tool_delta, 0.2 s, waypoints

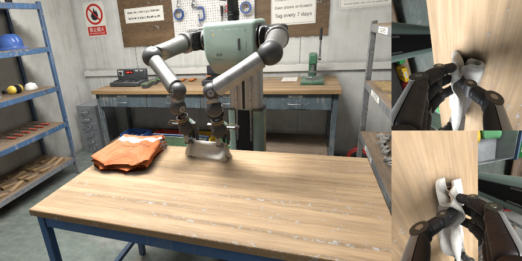R -62 557 1436, 21 89 40, 34 -45 83, 6, tips 0 -8 142, 23 8 145, 0 15 148, -23 9 146. L 88 558 1371, 15 89 43, -36 45 -81, 5, tips 0 8 143, 23 -10 146, 0 -15 148, -23 -9 146. Base. Camera 1449, -3 33 94, 100 8 0

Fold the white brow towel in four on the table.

R500492498500500500495t500507497i500497499m500489496r500497499 L500509498500500500495t500493497i500505498m500509496r500503498 B500500500
